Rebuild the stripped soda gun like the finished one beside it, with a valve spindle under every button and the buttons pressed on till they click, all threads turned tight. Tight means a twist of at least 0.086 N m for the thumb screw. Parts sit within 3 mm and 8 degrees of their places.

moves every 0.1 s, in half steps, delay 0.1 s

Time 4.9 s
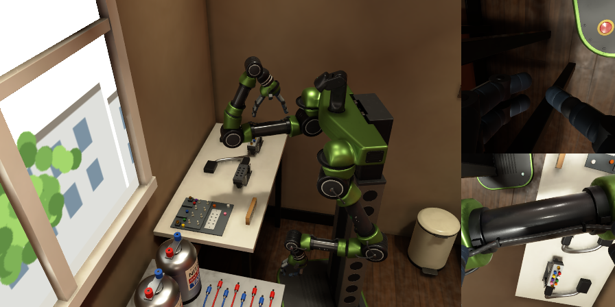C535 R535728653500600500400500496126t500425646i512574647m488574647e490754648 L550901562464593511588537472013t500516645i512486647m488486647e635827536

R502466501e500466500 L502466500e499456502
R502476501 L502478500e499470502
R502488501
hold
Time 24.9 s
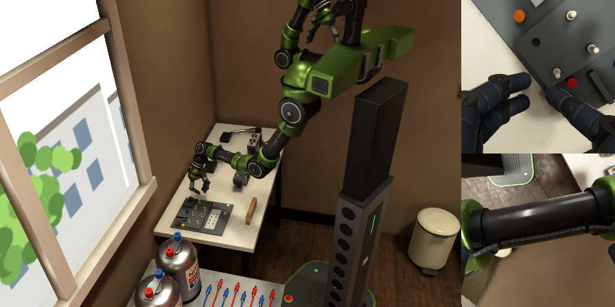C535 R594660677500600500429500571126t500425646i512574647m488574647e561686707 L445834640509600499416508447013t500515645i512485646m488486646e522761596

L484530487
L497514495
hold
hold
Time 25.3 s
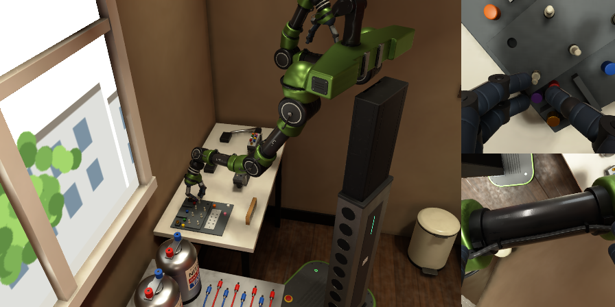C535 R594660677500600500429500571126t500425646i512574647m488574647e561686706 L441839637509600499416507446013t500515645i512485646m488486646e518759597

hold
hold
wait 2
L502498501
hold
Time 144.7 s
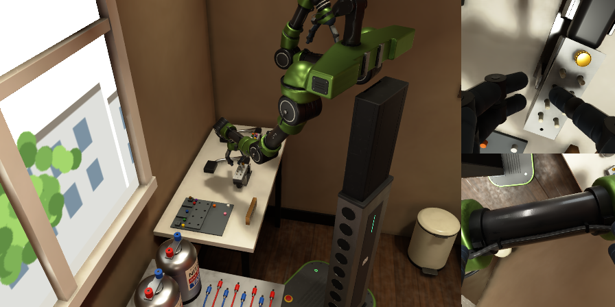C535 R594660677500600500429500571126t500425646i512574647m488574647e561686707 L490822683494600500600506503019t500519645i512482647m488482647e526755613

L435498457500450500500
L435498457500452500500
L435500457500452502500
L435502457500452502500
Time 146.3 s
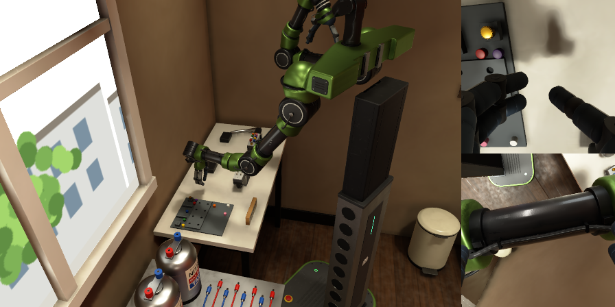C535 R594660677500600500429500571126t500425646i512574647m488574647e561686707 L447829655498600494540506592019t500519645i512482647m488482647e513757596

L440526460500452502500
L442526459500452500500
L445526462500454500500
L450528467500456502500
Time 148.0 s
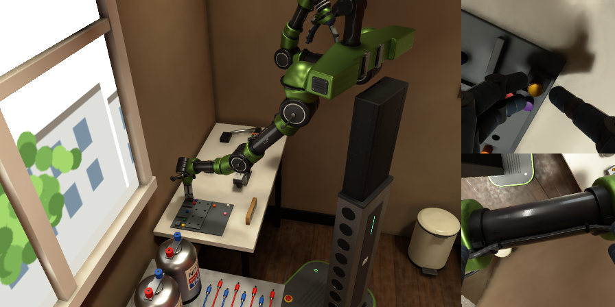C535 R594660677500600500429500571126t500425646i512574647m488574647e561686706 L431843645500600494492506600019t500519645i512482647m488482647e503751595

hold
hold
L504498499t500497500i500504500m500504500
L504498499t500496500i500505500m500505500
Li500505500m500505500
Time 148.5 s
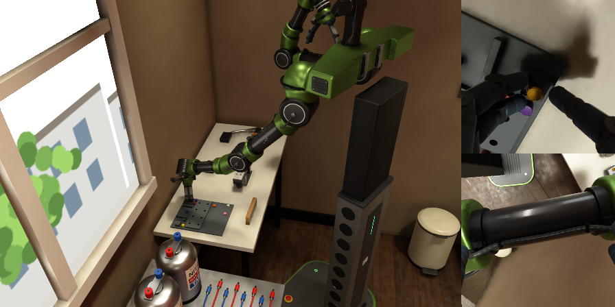C535 R594660677500600500429500571126t500425646i512574647m488574647e561686706 L431844645500600494492506600018t500518645i512483647m488483647e502750595

Lt500496501i500505500m500505500
Lt500496501i500505500m500505500
Lt500496500i500505500m500506500
Lt500497500i500503500m500501500
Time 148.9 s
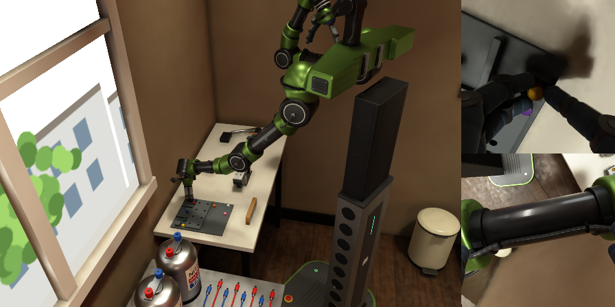C535 R594660677500600500429500571126t500425646i512574647m488574647e561685706 L431845645500600494492506600008t500513646i512489647m488488647e502750595

Lt500496498i500502498m500503498
Lt500493497i500504498m500505497
hold
L502494500i500505498m500506498
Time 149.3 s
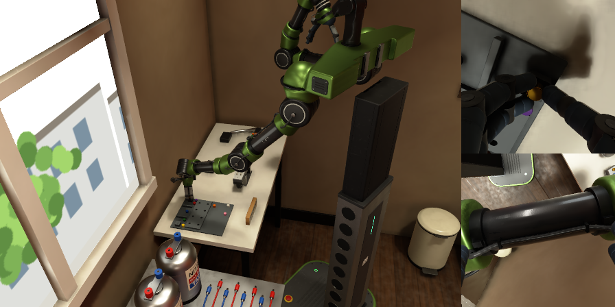C535 R594660677500600500429500571126t500425646i512574647m488574647e561686706 L431845645500600494492506600005t500512645i512490646m488490647e502750595

L502484500
L504470499
L511456501500498500500
L521446503500494500500
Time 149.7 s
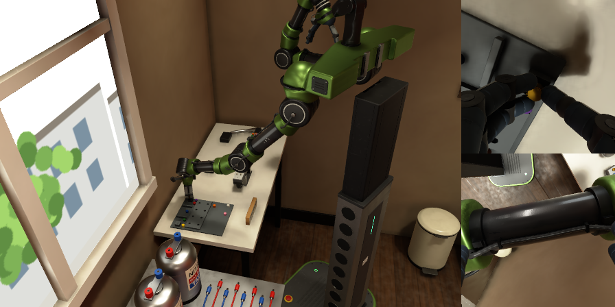C535 R594660677500600500429500571126t500425646i512574647m488574647e561686706 L431843645500600494493506600004t500511645i512490646m488490647e503751595

L548442510498490500500
L575440518498486500500
L600440526500484500500
L613440531500482500500
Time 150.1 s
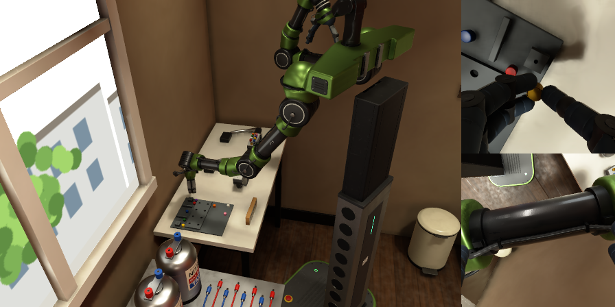C535 R594660677500600500429500571126t500425646i512574647m488574647e561686706 L436834647500600494488506599004t500511645i512490646m488490647e513758592

L622444535500480500500
L627450536500480500500
L631462537500480498500
L633472536500480498500
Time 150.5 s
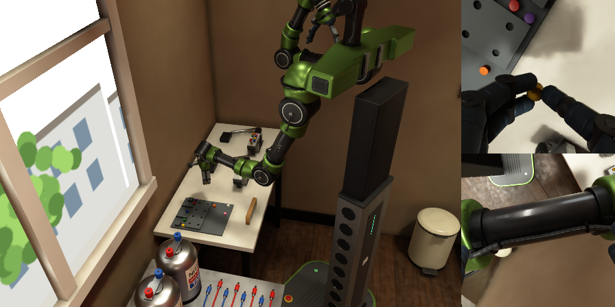C535 R595660677500600500429500571126t500425646i512574647m488574647e561686706 L455825653501600494477506597004t500511645i512491646m488490647e529766587

L633484536500480498500
L633492536500480500500
L622496533500482500500
L608500528500484500500
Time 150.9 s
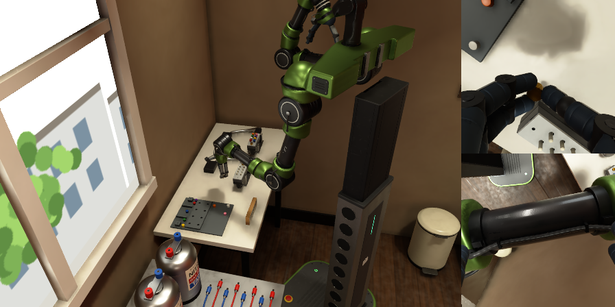C535 R594660677500600500429500571126t500425646i512574647m488574647e561686706 L477821659502600494466506594004t500511645i512491646m488490647e542769583

L582506520
L555512515502492500500
L529512507
hold
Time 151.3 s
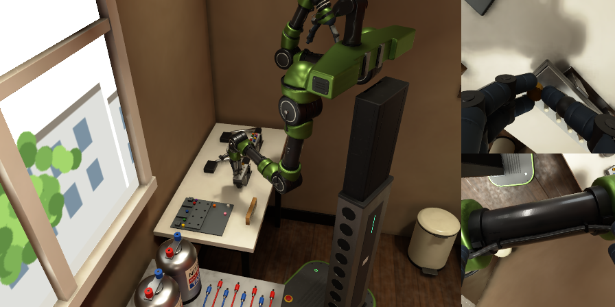C535 R595660677500600500429500571126t500425646i512574647m488574647e561686706 L491822663502600494460506591004t500511645i512491646m488490647e548771580

hold
hold
hold
L500504502
L499510504
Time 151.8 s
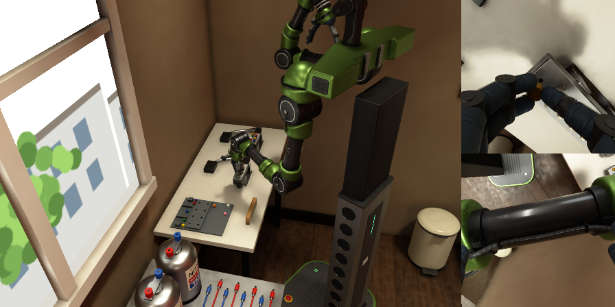C535 R594660677500600500429500571126t500425646i512574647m488574647e561686707 L493823664502600495459506591004t500511645i512491646m488490647e548771579

L499512504
hold
L500506500
hold
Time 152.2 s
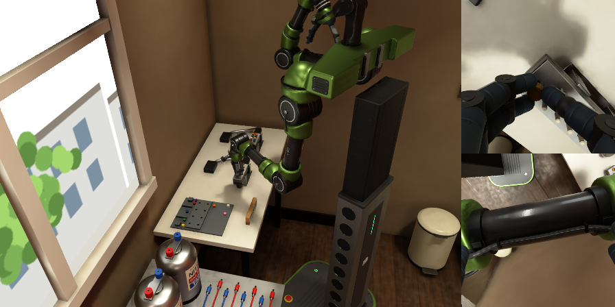C535 R594660677500600500429500571126t500425646i512574647m488574647e561686707 L493825665502600495459506591004t500511645i512491646m488490647e548771580

L501506498
hold
L501504498
hold
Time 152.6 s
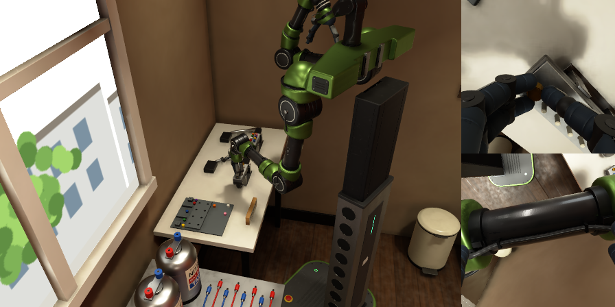C535 R594660677500600500429500571126t500425646i512574647m488574647e561686707 L493826665502600495459506591004t500511645i512491646m488490647e548771580

hold
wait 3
L501500498
L501502498
L501504498
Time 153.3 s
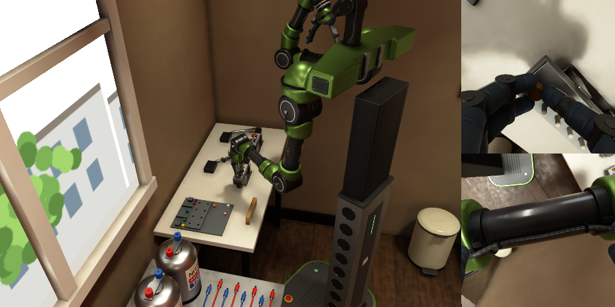C535 R594660677500600500429500571126t500425646i512574647m488574647e561686707 L493826665502600495459506591004t500511645i512491646m488490647e548771580

L502504500
L502504500
hold
hold
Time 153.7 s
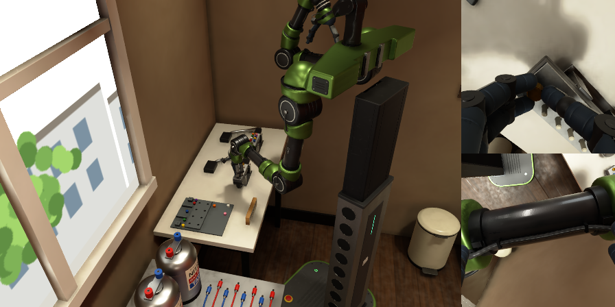C535 R595660677500600500429500571126t500425646i512574647m488574647e561686707 L493827665502600495459506591004t500511645i512491646m488490647e548771580

hold
L501498498
Lt500493497m500507497
L501500498t500491496i500506498m500509496
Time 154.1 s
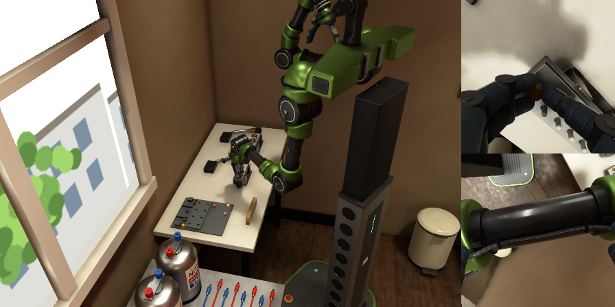C535 R595660677500600500429500571126t500425646i512574647m488574647e561686707 L493828665502600495459506591004t500511645i512491646m488490647e548771580

L502502500
hold
L502500500500502500500i500507497m500508497
L501500498502508500500
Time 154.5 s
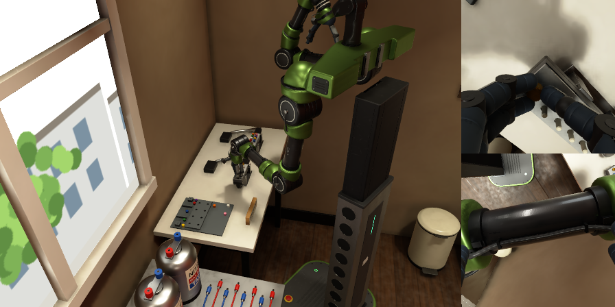C535 R594660677500600500429500571126t500425646i512574647m488574647e561686707 L493828665502600495459506591003t500511645i512491646m488490646e548771580

L502498500504516501500
L502498500505526503500
L502498500505538503500
L502498500504562501500
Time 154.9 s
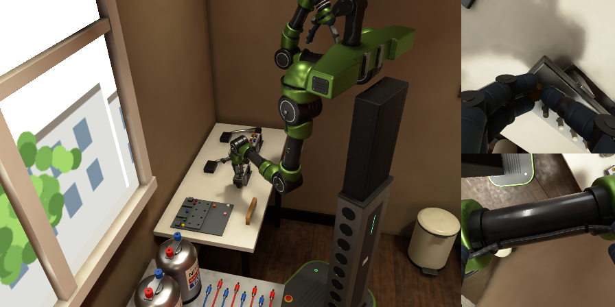C535 R594660677500600500429500571126t500425646i512574647m488574647e561686707 L493828665502600496466504594003t500511645i512491646m488490646e548771579

L502500500502584500500
L504498499502600500500
L504498499502606500500
L504498499502610500500
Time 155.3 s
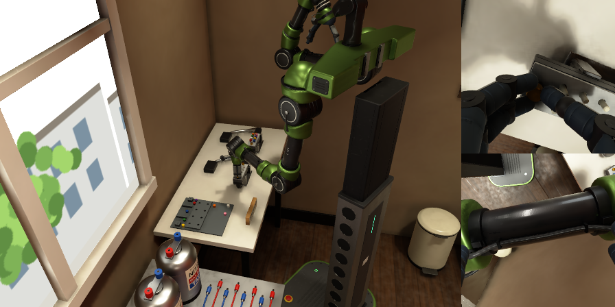C535 R595660677500600500429500571126t500425646i512574647m488574647e561686707 L494828665500600496506504600003t500511645i512491646m488490646e546770581

L503498497502610500500
L503498497501610498500
L501498498500608498500
L501498498500598498500
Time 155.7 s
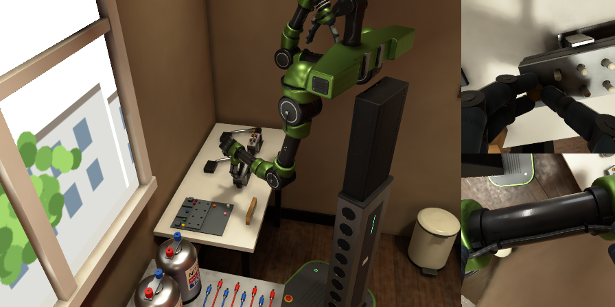C535 R595660677500600500429500571126t500425646i512574647m488574647e561686707 L494828665498600498563503578003t500511645i512491646m488490646e541769586

L501498498500584500500t500493497i500504498m500505498
L499496496500556500500t500498499i500501499m500502499
L495496497500522500500t500501500i500499500m500499500
L495494497498466500500t500502500i500498500m500498500
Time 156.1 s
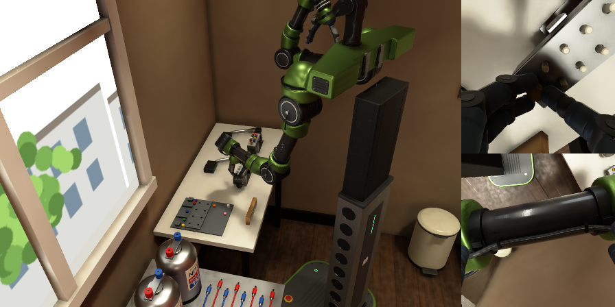C535 R595660677500600500429500571126t500425646i512574647m488574647e561686707 L494828664497600499591503542003t500511645i512491646m488490646e536766592

L495494497498414500500t500503500i500496500m500496500
L498494499500376500500
L501496498500362500500
L503498497502356500500t500500499
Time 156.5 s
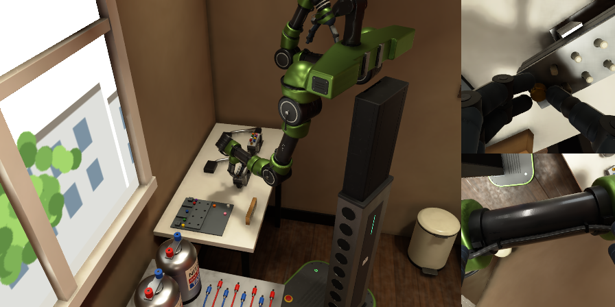C535 R594661677500600500429500571126t500425646i512574647m488574647e561686707 L493828664498600498574503567011t500516646i512488646m488487646e539768588

L503502497502356501500t500500499i500502501m500504500
L501502498502358501500t500500501i500503501
L502502500502366501500t500501500m500504500
L502500501502402501500t500501500i500505500m500505500
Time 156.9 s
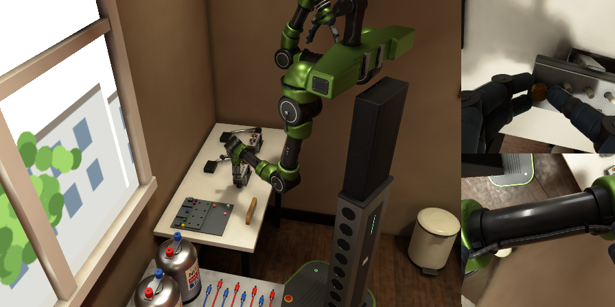C535 R595660677500600500429500571126t500425646i512574647m488574647e561686707 L493828664500600496501504600011t500517645i512488647m488489646e547770580

L502500501i500505500
Li500505500m500501500
L501500498500500502500t500498500i500501499m500502499
L501500498500538500500t500495498i500503498m500505498
